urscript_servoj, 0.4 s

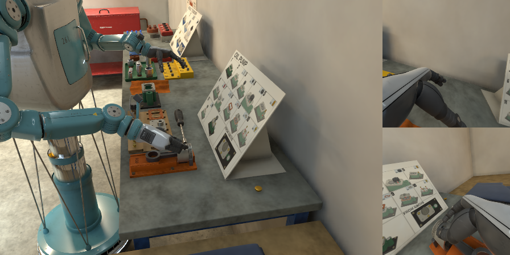R joints 14 49 -40 102 -18 -42 144, 529 -296 73, 66 50 -56, 60 -80 0, 10, tips 15 29 124, 16 64 125, 6 44 72. L joints -8 40 -12 124 5 -42 102, 460 245 132, 52 -63 -57, -77 -64 0, 96, tips 15 12 123, 21 -106 124, 4 -106 125. Torso joints 409. Base. Camera 590 -1082 588, -3 86 -50, 100 3 -1
servoj([0.2412, 0.8534, -0.6986, 1.7867, -0.3095, -0.7290, 2.5062]) # right
rq_move(229) # right
set_thumb([0.015, 0.029, 0.124]) # right
set_index([0.016, 0.064, 0.125]) # right
set_middle([0.006, 0.044, 0.072]) # right
servoj([-0.1420, 0.7051, -0.2087, 2.1622, 0.0955, -0.7245, 1.7724]) # left
rq_move(0) # left
set_thumb([0.015, 0.012, 0.123]) # left
set_index([0.021, -0.106, 0.124]) # left
set_middle([0.004, -0.106, 0.125]) # left
set_torso([0.409])
set_base([0.000, 0.000, 0.0000])

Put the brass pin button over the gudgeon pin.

servoj([0.1997, 0.9040, -0.6761, 1.8664, -0.2971, -0.7593, 2.5153]) # right
rq_move(205) # right
set_thumb([0.015, 0.023, 0.125]) # right
set_index([0.016, 0.070, 0.125]) # right
set_middle([0.006, 0.043, 0.074]) # right
servoj([-0.1429, 0.7048, -0.2083, 2.1630, 0.0946, -0.7243, 1.7726]) # left
set_base([0.000, 0.000, 0.0001])
